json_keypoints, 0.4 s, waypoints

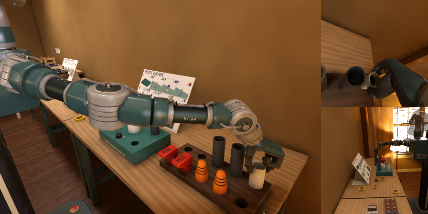R 523 -728 93, 0 0 -100, 87 -49 0, 37, tips 15 18 125, 24 71 126, 6 70 126, -10 40 66, -21 39 59. Base. Camera 0 -892 498, 60 71 -37, 75 -66 -5
{"arm": {"points": [522.8, -728.7, 212.7, 498.3, -714.2, 92.6, 548.3, -742.6, 92.7], "thumb": [15.0, 18.0, 124.7], "index": [24.0, 71.0, 126.0], "middle": [6.3, 69.8, 126.5], "ring": [-9.8, 39.8, 65.7], "little": [-21.4, 38.5, 59.2]}, "base": [0.0, 0.0, 0.000]}

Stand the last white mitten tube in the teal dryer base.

{"arm": {"points": [523.1, -728.3, 240.5, 505.9, -718.0, 120.4, 541.0, -737.9, 120.5], "thumb": [16.3, 33.6, 121.6], "index": [23.1, 63.5, 124.3], "middle": [6.3, 61.4, 123.3], "ring": [-9.8, 40.4, 63.2], "little": [-20.9, 39.5, 56.7]}, "base": [0.1, 0.1, 0.000]}
